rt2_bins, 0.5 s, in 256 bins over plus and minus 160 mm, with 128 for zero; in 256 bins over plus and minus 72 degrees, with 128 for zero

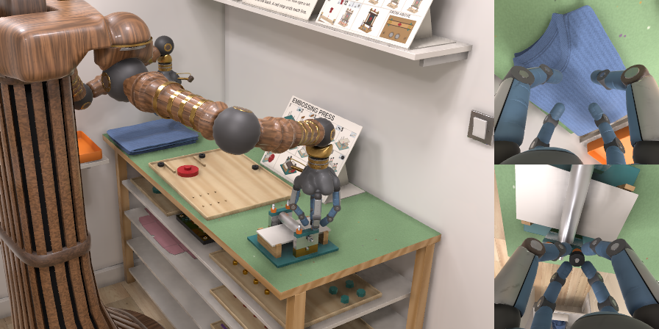R 499 -580 118, 0 0 -100, 76 -65 0, 31, tips 0 -26 179, 25 0 179, 1 25 179, -25 0 178. L 665 507 137, 0 0 -100, 0 -100 0, 70, tips 0 45 179, 45 0 179, 0 -45 179, -45 0 179. Base. Camera -706 -1751 1030, 57 71 -40, 78 -62 1

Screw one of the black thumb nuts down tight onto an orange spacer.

0 128 128 128 128 127 219 214 128 128 128 128 128 128 128 128 128 127 128 128 128 128 128 128 128 128 164 128 128 128 128 128 128 128 128 128 128 128 128 128 128 128
